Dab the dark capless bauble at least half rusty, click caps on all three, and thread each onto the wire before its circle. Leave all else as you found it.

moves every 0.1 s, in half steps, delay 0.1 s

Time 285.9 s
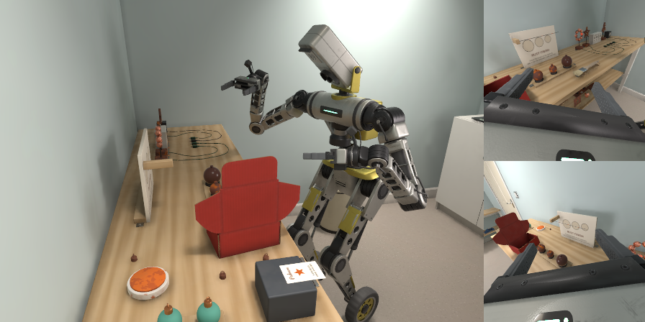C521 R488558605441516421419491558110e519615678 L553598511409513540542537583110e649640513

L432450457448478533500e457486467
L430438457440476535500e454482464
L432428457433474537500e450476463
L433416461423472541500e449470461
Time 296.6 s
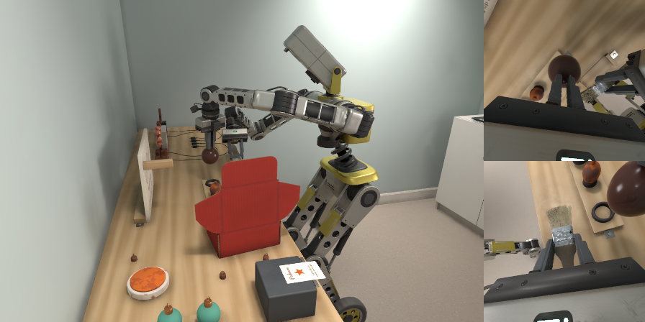C521 R491623579507575435401500489037e516620669 L465605563492599514575497566010e534555522

R472432579515520501500 L488420561532486513500
R474432578515520501500 L488420561532488513500
R474432578514518499500e489436542 L488420561532488513500
R476432578510516500500e496424550 L488420561532488513500
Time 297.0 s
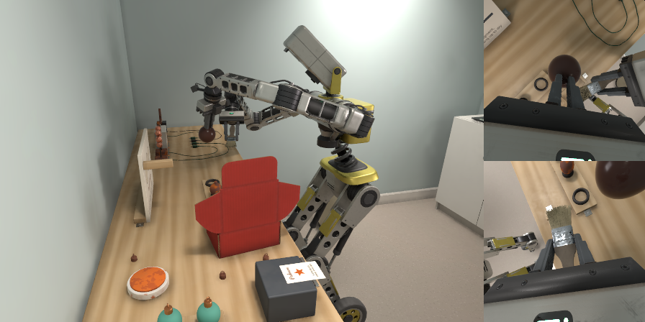C521 R485608597497582443400500504037e513609677 L463587577480591535568488572010e536550522

R477430575504512499500e507430554 L489422556531490511500
R477428575e511438547 L490428552529492509500
R478426573492500500500e516450541 L491446539522494507500
R479424569486496501500e516462533 L494464526515496505500
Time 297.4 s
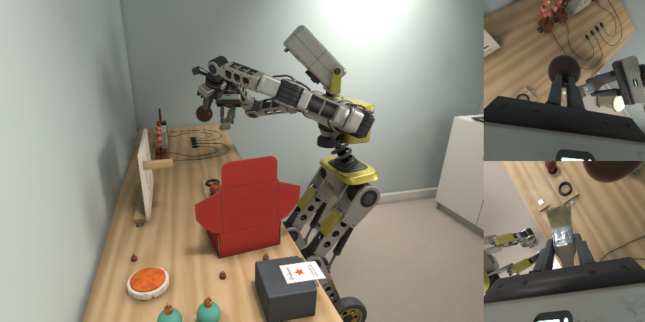C521 R479591615493584446401500513037e514591690 L460569590468578554564475573010e537547524

R476420563484494502500e515462527 L497482513
R470418555484494502500e506456515 L499494502502498501500
R454420532486500503500e488450493
R435424503492506502500e469448466
